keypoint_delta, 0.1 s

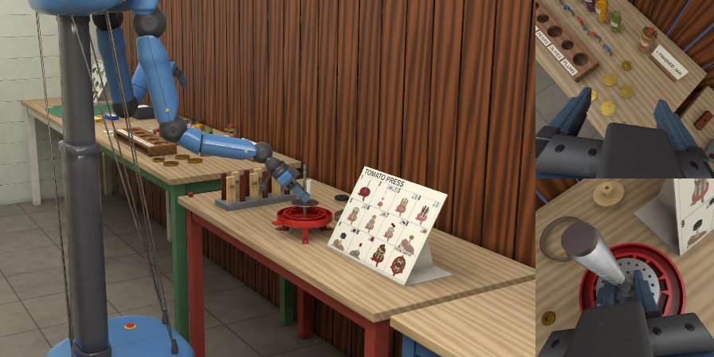R 131 777 2772, 69 73 -1, -1 0 -100, 27. L -417 477 3561, 26 74 62, 92 0 -39, 94. Base. Camera 1673, 0 25 97, 100 0 0

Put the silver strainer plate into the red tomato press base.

R500516500499500473499500527 L500500500
